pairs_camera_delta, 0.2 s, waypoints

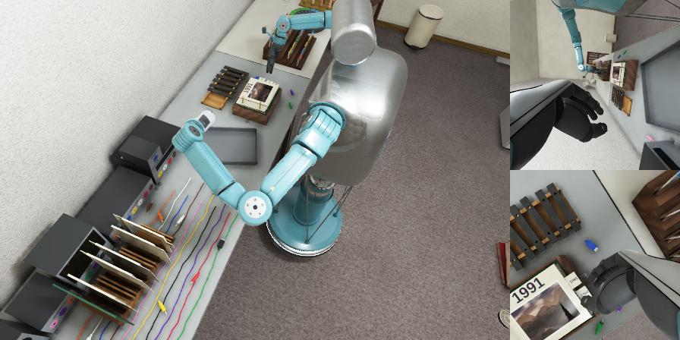R 76 -517 1536, -22 97 6, -3 -7 100, 27, tips 15 26 124, 24 68 125, 6 68 125. L -200 -169 1073, -43 -8 90, -67 70 -26, 15, tips 15 -32 124, 23 -62 126, 6 -62 126. Base. Camera 1110, 5 -55 -83

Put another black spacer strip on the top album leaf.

R: position x=-4 y=-8 z=+6 rotation rx=+6.0 ry=-14.5 rz=-9.0 grip=+1 thumb thumb_x=+0 thumb_y=+0 thumb_z=+0 index index_x=+0 index_y=+0 index_z=+0 middle middle_x=+0 middle_y=+0 middle_z=+0 | L: position x=+1 y=+0 z=+0 thumb thumb_x=+0 thumb_y=+0 thumb_z=+0 index index_x=+1 index_y=+0 index_z=+0 middle middle_x=+0 middle_y=+0 middle_z=+0 | base forward=+0 left=+1 turn_left=+0.0
